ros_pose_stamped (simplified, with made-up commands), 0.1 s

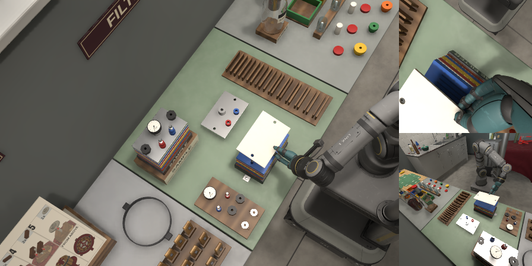R 361 218 953, 96 -20 -20, -21 0 -98, 0, tips 14 39 102, 18 51 106, 3 49 106. Base. Camera 220 682 2215, 28 -28 -92, -83 -56 -8
pose: {position: {x: 0.3610, y: 0.2177, z: 0.9535}, orientation: {x: -0.502, y: 0.590, z: -0.499, w: 0.388}}
gripper: {position: 0.0000}
thumb: {thumb_x: 0.0142, thumb_y: 0.0391, thumb_z: 0.1018}
index: {index_x: 0.0184, index_y: 0.0508, index_z: 0.1057}
middle: {middle_x: 0.0034, middle_y: 0.0489, middle_z: 0.1059}
base: {forward: 0.0000, left: 0.0000, turn_left: 0.000}

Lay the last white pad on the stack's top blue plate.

pose: {position: {x: 0.3603, y: 0.2174, z: 0.9526}, orientation: {x: -0.516, y: 0.594, z: -0.494, w: 0.370}}
thumb: {thumb_x: 0.0149, thumb_y: 0.0509, thumb_z: 0.0962}
index: {index_x: 0.0180, index_y: 0.0443, index_z: 0.1033}
middle: {middle_x: 0.0040, middle_y: 0.0429, middle_z: 0.1035}
base: {forward: -0.0001, left: 0.0001, turn_left: 0.000}
